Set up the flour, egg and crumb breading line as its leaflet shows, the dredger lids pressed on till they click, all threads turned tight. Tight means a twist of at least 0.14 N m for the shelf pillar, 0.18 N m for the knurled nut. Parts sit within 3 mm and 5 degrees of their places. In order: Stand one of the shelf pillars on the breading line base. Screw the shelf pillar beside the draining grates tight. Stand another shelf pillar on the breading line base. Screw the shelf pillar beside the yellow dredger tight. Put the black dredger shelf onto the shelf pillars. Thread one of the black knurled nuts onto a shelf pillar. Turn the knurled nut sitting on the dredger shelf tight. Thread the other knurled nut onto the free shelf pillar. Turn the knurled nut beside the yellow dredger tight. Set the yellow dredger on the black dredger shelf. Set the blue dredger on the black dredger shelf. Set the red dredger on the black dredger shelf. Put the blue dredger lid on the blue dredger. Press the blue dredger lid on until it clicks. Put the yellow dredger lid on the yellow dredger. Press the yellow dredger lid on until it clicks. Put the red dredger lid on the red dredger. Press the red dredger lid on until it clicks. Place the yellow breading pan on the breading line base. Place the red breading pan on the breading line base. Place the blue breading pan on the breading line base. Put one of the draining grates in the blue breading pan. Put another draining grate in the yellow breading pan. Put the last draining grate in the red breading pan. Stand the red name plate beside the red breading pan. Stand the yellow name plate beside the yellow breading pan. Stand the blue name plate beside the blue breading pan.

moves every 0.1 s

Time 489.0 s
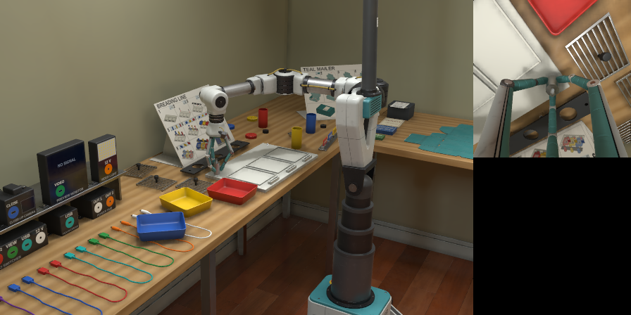C520 R479720814500600500403500524020t500484698i515507699m487509698e551641866

R501498499500575500500i467483484m530481485
R501499498500576500500
R500499499500576500500e499496499
R500498499500576500500
R500498499501576500500
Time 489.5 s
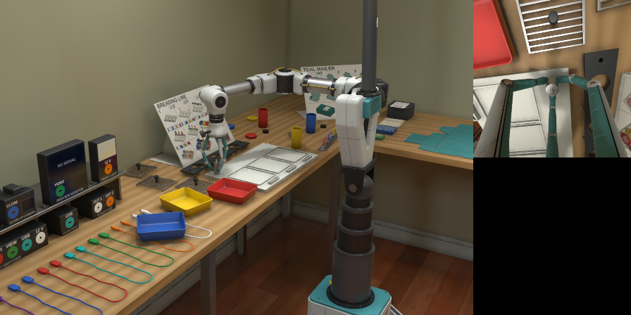C520 R479720814500600500465500594020t500484698i515507699m487509698e551640866

R501498499501576500500t500523491i467484485m529481485
R501498499501577500500
R501498499500577500500
R501498499500577500500
R501498499500576501500t500524491i467484484m530480485
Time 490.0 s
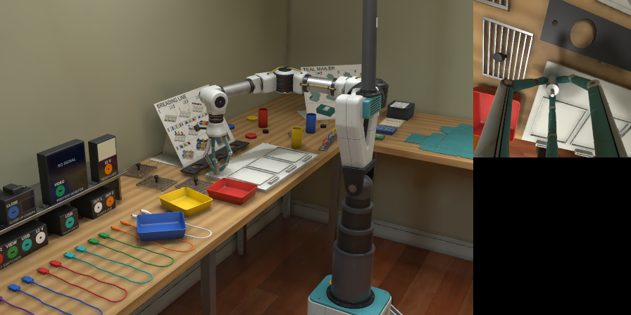C520 R479720814500600500568500573020t500484698i514508699m486509698e551639866

R501498499501567500500
R501498499500551500500
R501498499500537500500
R501498499500528500500
R501498499501525500500
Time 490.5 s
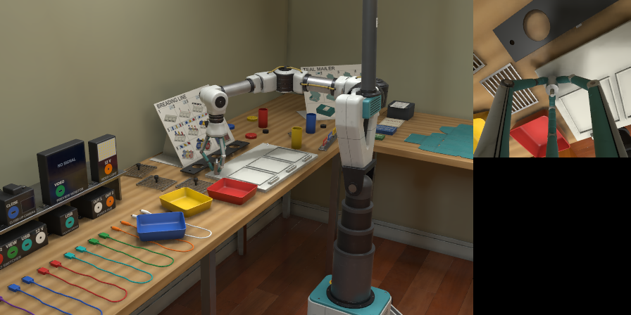C520 R479720814500600500600500497020t500484698i514508699m486508698e551638866

R501498498501525500500
R501498499500525500500
R501498499500525500500
R501498499500525500500t500523491i465487484m528479485
R501498499500525500500i465488484m527478485
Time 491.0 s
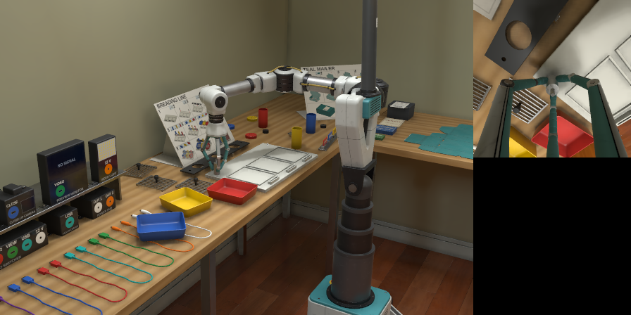C520 R479720814500600500593500462020t500484698i516506699m488510698e551638866

R501498499500522500500i464489484m526477485
R502498499500517500500
R502498499500512500500i463491484m525475485
R502498499500509500500
R502498499500509500500
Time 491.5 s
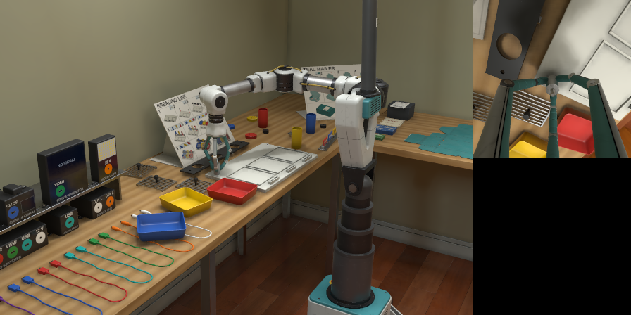C520 R479720814500600500581500441020t500484698i516505699m488510698e551638866

R501498499500509500500i462492484m525474485
R501498499500509500500
R501499499500497500500
Rt501524491i461493484m523472485
hold
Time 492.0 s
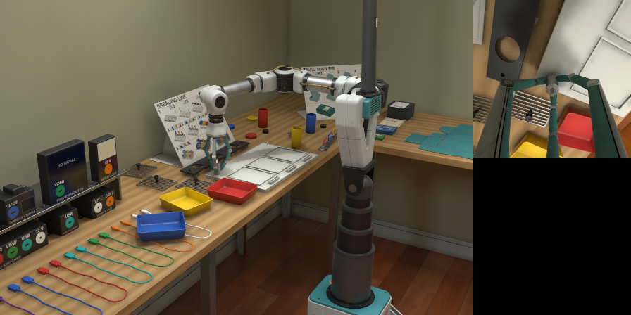C520 R479720814500600500579500439020t500484698i516506699m488510698e551638866

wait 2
Rt500512496i480494493m513487494
Rt500501500i500500501m501500500
Rt500499500i501501500m499500500
Rt500499500i501501500m498500500
Rt500498499i501502499m498500499
Rt500498500i501502500m498501500
Rt500497500i502502500m497501500
Ri502502500m497501500
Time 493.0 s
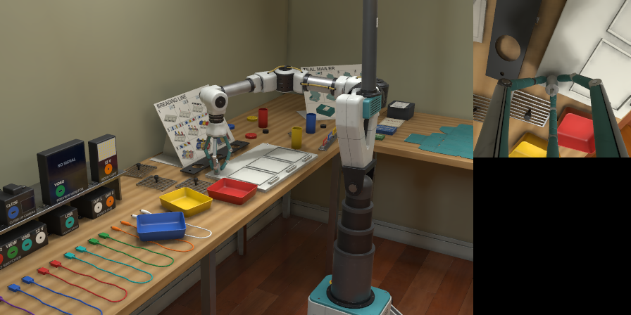C520 R479720814500600500580500440027t500480698i519508699m485512698e551638866

Rt500498500i502502500m496500500
Rt500498501i501502501m496500501
Rt500498501
Ri500502500
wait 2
R500484499
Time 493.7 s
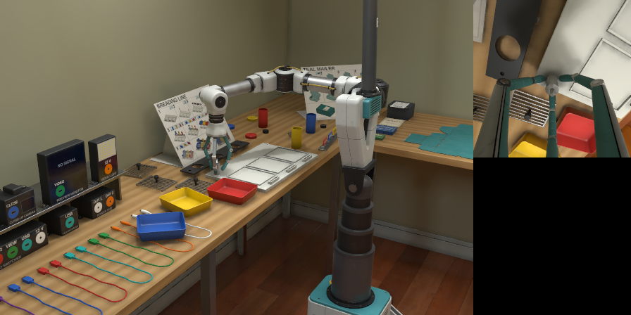C520 R479720814500600500580500440035t500476699i521512699m480513699e551638866

R501468499
R502450501500499500500
R505444506500496500500
R513454526500484500500
R523470547500472500500t500497500i503501500m497501500
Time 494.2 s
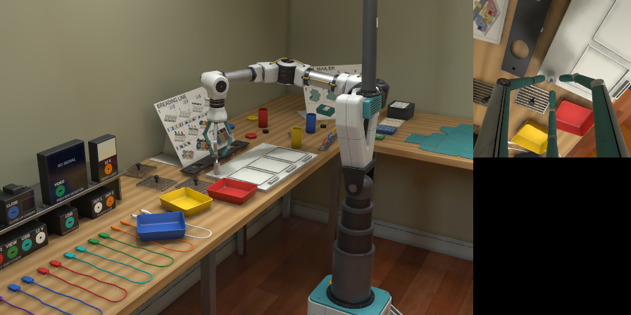C520 R480705815500600500581500442035t500476699i521512699m480512699e553629868

R532488566500462500500t500494500i505502500m495502500
R536497574500457500500t500495500
R538503576500455500500
R538504576501454500500
R539505575501454500500
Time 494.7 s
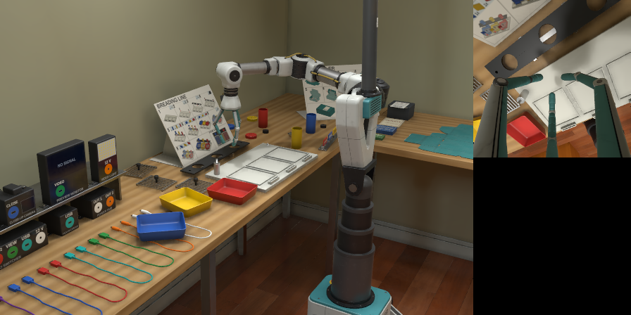C520 R494701846499600499600501500046t500471699i525514699m475515700e572630891

R540504574501454499500
R542505572501455499500
R544504571501455499500e558505533
R547504570500455500500
R549504568500454500500
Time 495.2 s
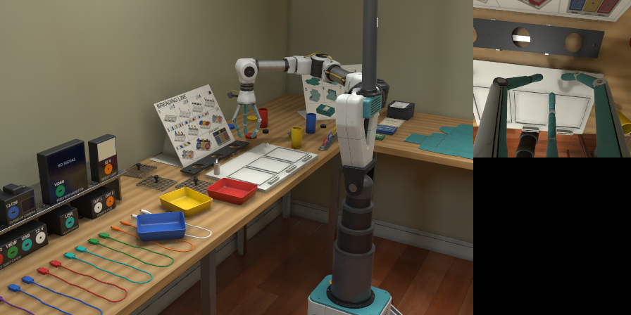C520 R512703878500600500579500561046t500471699i525514699m475515700e596632907

R552505566500454500500
R554505565501455499500
R556504563501455499500
R558503561501456500500
R560503559500456500500e564506507
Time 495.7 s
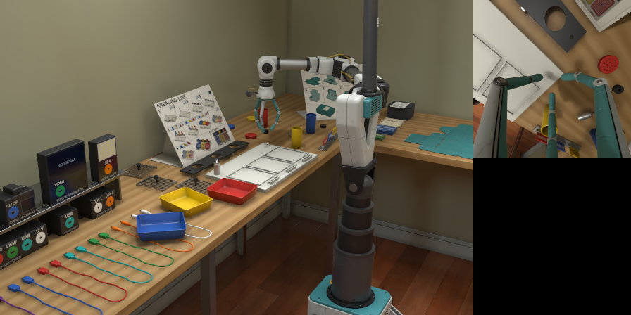C520 R534706906500600500526500597046t500471699i525514699m475515700e623636915

R562503558500456500500e564503503
R562504557501456499500
R562503556501457500500
R559504553501459499500
R554503549501463500500
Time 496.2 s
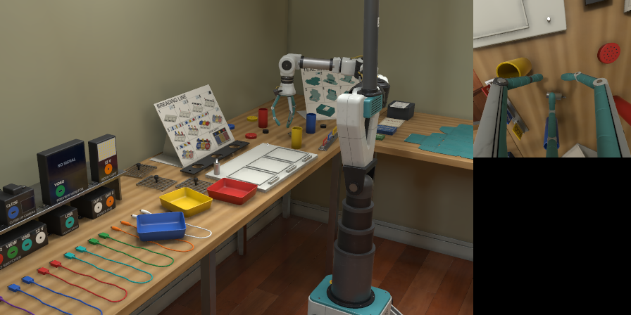C520 R560708930499600500465500594046t500471699i525514699m475515700e648638915

R542502538501470499500
R530501527500478500500
R517500515500487499500
hold
hold
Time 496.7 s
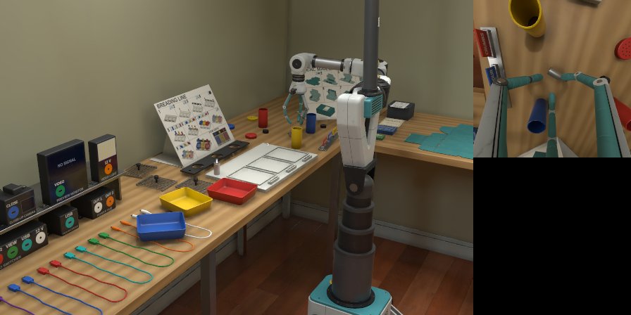C520 R572709942500600499438500579046t500471699i525514699m475515700e657639914

R500498498501499500500
R500498498
hold
hold
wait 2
R497508498500504500500
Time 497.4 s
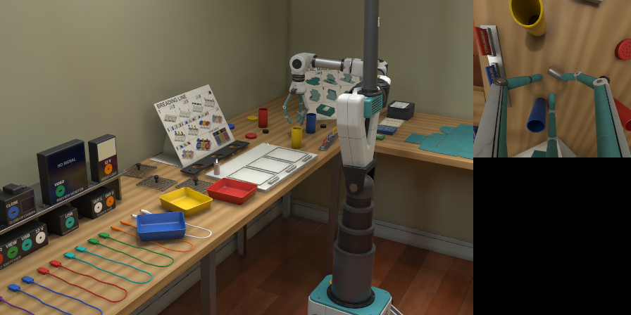C520 R572709942500600500437500578046t500471699i525514699m475515700e657639914

R494517498500506500500
R494525498500506500500
R495527498500504500500
R498528498
R500527498
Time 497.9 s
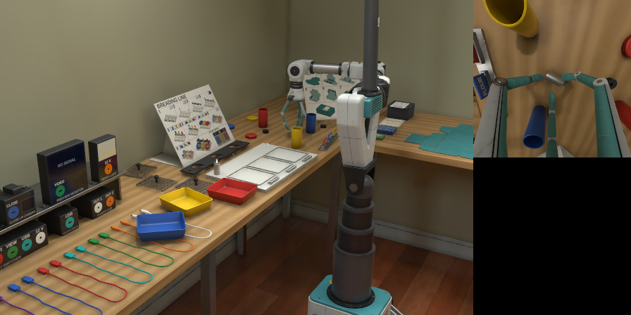C520 R570718942500600500443500582046t500471699i525514699m475515700e655642914

R501525499
R501521499
R501513498
hold
R500500498
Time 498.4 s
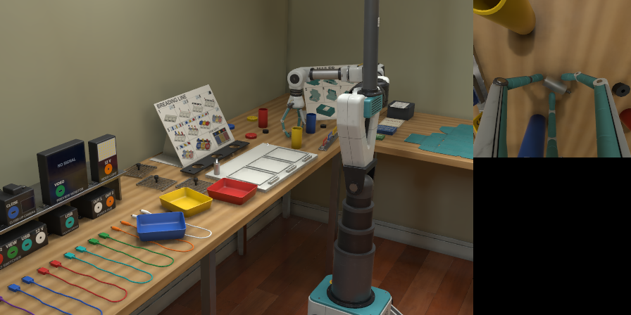C520 R570727942500600500443500582046t500471699i525514699m475515700e655644914

Rt500503500i498499500m502499500
Rt500508500i493496500m507496500
Rt500503499i496498499m504498499
Rt500513496i483491495m517490495
Rt500504500i498499500m503499500
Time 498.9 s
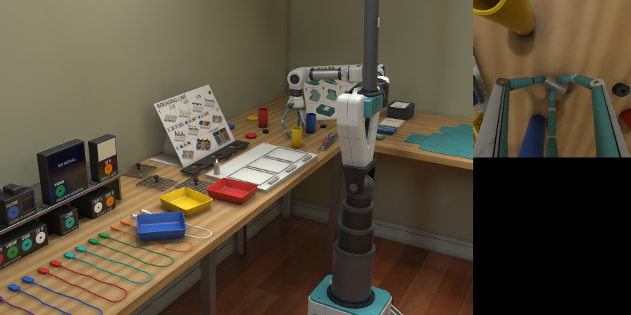C520 R570727942500600500443500582028t500479698i518510698m483510698e655644914

Rt500498501i501501501m499501501
Rt500509498i486492496m514492496
Rt500522492i470483487m530483487
Rt500530488i462478481m538478481
Rt500527489i463480481m537480481
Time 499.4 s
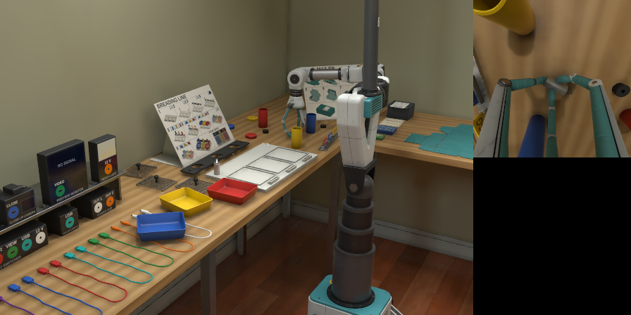C520 R570727942500600500443500582023t500483697i516509698m484508698e655644914

Rt500524490i464481482m536481482
Rt500523491
Ri463480481m537481481
Rt500523491
hold
R500491499
R500477499
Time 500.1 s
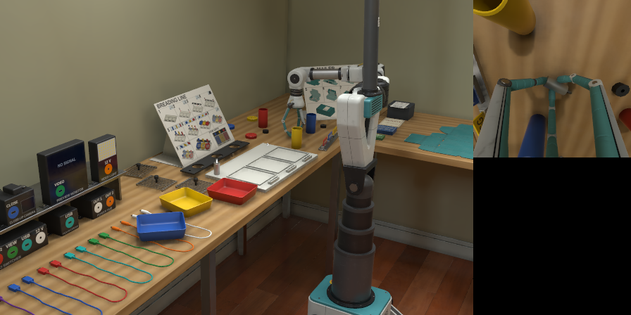C520 R570726942500600500443500582023t500483696i517509698m484509698e655644914

R498460496
R495446490500501500500e497486501
R488442479t500523492i462481481m538481481
R479445466500502500500
R470458452500503500500
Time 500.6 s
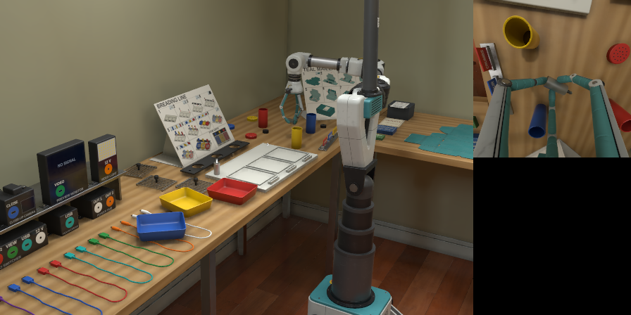C520 R565705935499600500444500583023t500484696i516509698m484509698e653639914

R462473441500504500500
R458486434500505499500
R457494429500505499500e460492503
R460497426500505500500
R465498424500505500500t500522492i461481480m539481480
